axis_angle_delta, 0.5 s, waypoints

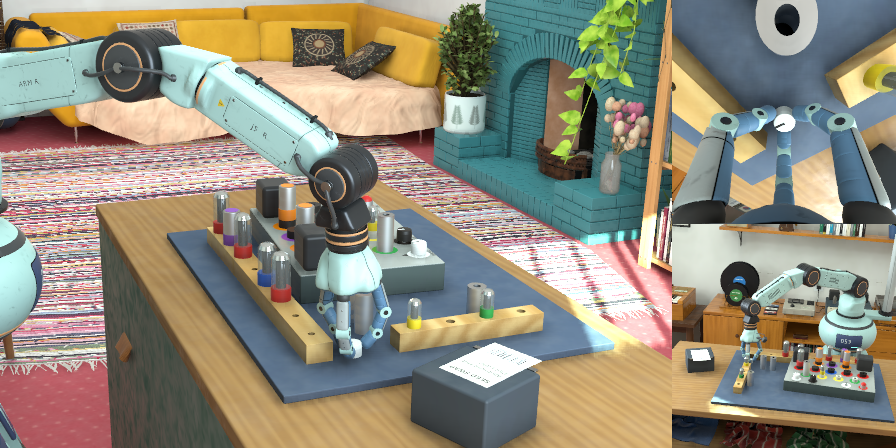R 477 -498 32, 9 4 -100, 42 -91 0, 24, tips 0 -19 146, 17 10 146, -18 11 146. Base. Camera -61 -1744 646, 36 88 -31, 93 -37 1

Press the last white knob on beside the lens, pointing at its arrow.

position: 0.0 0.0 3.3; rotation: 0.21 0.94 -0.27 0.1; gripper: 0.7; thumb: 0.0 0.8 -0.3; index: -1.0 -0.6 -0.4; middle: 0.8 -0.5 -0.4
base: 0.0 0.0 0.0
